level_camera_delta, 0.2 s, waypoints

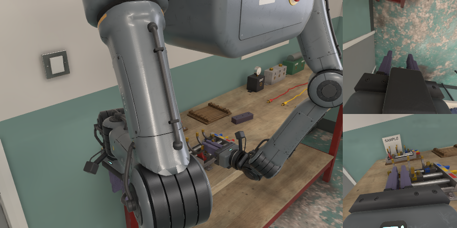R 118 612 973, -68 3 73, 73 0 68, 11. L -146 550 651, 0 100 0, 69 0 -72, 42. Base. Camera 692, -1 44 90, 100 3 0

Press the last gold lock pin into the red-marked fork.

R500503500500500500489 L500500500 B500500500
